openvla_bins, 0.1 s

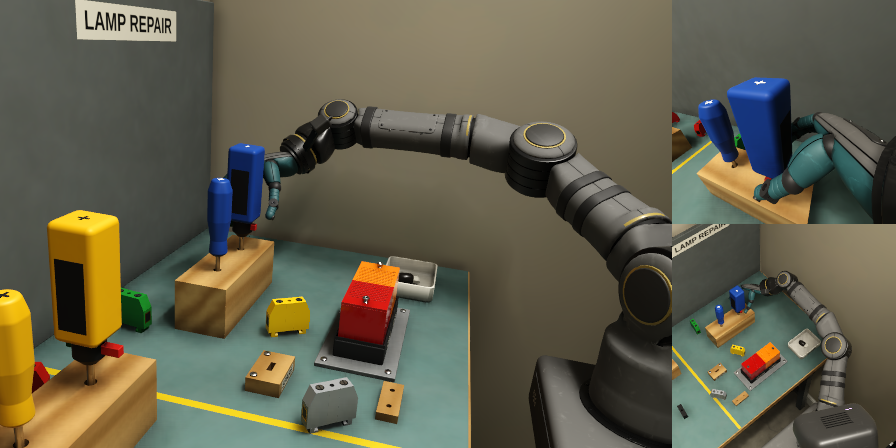R -137 -22 830, -21 86 -47, -98 -15 16, 71, tips 12 -3 104, 20 81 105, 5 81 105. Base. Camera 385, 9 -94 -32

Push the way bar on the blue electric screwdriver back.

130 132 129 128 128 128 225 128 128 128 128 128 128 128 128 128 128 128 128
